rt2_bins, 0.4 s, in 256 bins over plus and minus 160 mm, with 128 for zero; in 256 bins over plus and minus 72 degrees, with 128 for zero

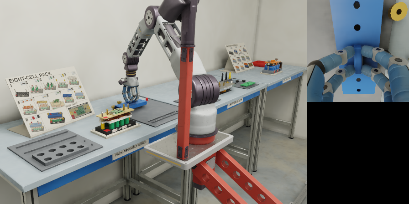R 857 -198 925, 1 0 -100, 100 1 1, 8, tips 18 -11 146, 18 12 146, -18 12 146, -18 -12 146. Base. Camera -374 989 1430, 64 -72 -29, -74 -67 1

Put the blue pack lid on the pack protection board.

0 110 202 156 128 129 128 255 128 128 128 128 128 128 128 128 128 128 128 128 128 128 128
